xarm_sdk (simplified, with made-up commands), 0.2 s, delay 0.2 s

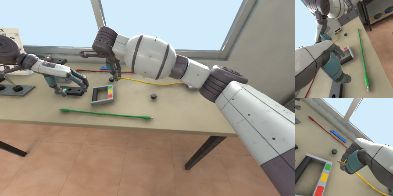R 800 162 82, 1 0 -100, 100 7 1, 8, tips 21 42 153, 29 71 154, 5 70 154. L 678 353 84, 4 -12 -99, -23 97 -13, 84, tips 21 -6 153, 30 -110 154, 6 -110 154. Base. Camera 256 -2 441, 71 -2 -71, -3 -100 0
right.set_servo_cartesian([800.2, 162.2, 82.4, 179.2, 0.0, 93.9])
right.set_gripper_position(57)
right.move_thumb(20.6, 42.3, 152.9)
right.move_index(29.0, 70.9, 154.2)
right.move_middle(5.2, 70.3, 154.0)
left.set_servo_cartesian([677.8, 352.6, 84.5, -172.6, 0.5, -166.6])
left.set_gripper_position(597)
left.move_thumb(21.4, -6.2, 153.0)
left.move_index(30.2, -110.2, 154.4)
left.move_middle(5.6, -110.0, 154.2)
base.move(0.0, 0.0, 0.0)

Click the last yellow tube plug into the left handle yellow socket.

right.set_servo_cartesian([757.6, 138.6, 42.2, 179.7, 0.1, 100.5])
right.set_gripper_position(0)
right.move_thumb(24.1, 71.1, 141.7)
right.move_index(28.9, 53.8, 147.3)
right.move_middle(6.1, 60.4, 149.1)
left.set_servo_cartesian([699.1, 310.6, 77.0, -172.5, 0.6, -166.6])
left.set_gripper_position(599)
left.move_thumb(21.4, -5.9, 153.0)
left.move_index(30.2, -110.4, 154.4)
left.move_middle(5.7, -110.3, 154.2)
base.move(-0.1, 0.0, 0.0)
